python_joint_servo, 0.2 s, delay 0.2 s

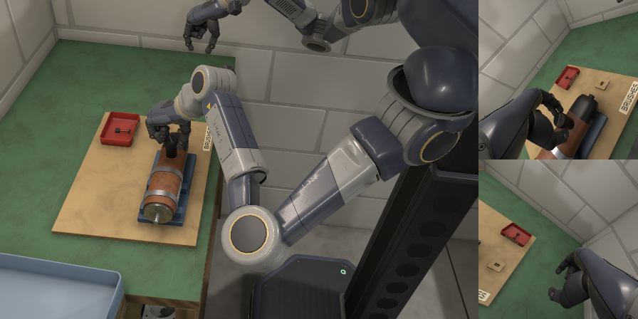R joints 65 50 -61 115 38 -91 25, 484 -286 1055, 6 0 -100, 100 -5 6, 17, tips 15 25 124, 15 70 126, 7 44 74, -10 40 66, -21 39 59. L joints 27 59 -78 99 37 -77 40, 503 12 990, 0 0 -100, -91 42 0, 32, tips 15 -23 124, 23 -70 125, 6 -70 126, -10 -40 62, -21 -39 56. Torso joints 646. Base. Camera 338 762 1685, 1 -72 -70, -99 -8 8
right.servo_j([1.131, 0.869, -1.069, 2.010, 0.656, -1.594, 0.428])
right.gripper.move(0.017)
right.move_thumb(0.015, 0.025, 0.124)
right.move_index(0.015, 0.070, 0.126)
right.move_middle(0.007, 0.044, 0.074)
right.move_ring(-0.010, 0.040, 0.066)
right.move_little(-0.021, 0.039, 0.059)
left.servo_j([0.464, 1.031, -1.353, 1.734, 0.640, -1.336, 0.698])
left.gripper.move(0.032)
left.move_thumb(0.015, -0.023, 0.124)
left.move_index(0.023, -0.070, 0.125)
left.move_middle(0.006, -0.070, 0.126)
left.move_ring(-0.010, -0.040, 0.062)
left.move_little(-0.021, -0.039, 0.056)
torso.move(0.646)
base.move(0.000, 0.000, 0.000)

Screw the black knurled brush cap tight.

right.servo_j([1.129, 0.872, -1.066, 2.011, 0.658, -1.597, 0.430])
right.move_index(0.015, 0.069, 0.126)
right.move_ring(-0.010, 0.041, 0.065)
left.servo_j([0.116, 1.017, -1.239, 1.587, 0.315, -1.878, 1.496])
left.gripper.move(0.031)
left.move_thumb(0.015, -0.025, 0.124)
left.move_index(0.023, -0.068, 0.125)
left.move_middle(0.006, -0.067, 0.125)
left.move_ring(-0.010, -0.041, 0.065)
left.move_little(-0.021, -0.039, 0.059)
torso.move(0.645)
